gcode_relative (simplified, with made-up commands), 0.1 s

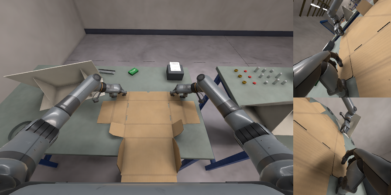R 648 -214 7, 25 17 -95, 23 95 23, 24, tips 15 18 108, 26 72 109, 6 44 75, -13 40 67. L 651 189 7, 25 -17 -95, -21 95 -23, 24, tips 15 -18 108, 26 -72 109, 6 -44 75, -13 -40 67. Base. Head 0 52. Camera 122 0 659, 62 0 -79, 0 -100 0

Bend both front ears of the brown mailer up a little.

T1 G91 G1 X0.3 Y-0.2 Z2.1 A0.0 B0.0 C0.0 S9.4
T1 M100 (thumb) 1.1 1.3 -0.8
T2 G91 G1 X0.4 Y0.0 Z1.6 A0.0 B0.0 C0.0 S9.5
T2 M100 (thumb) 0.9 -1.2 0.2
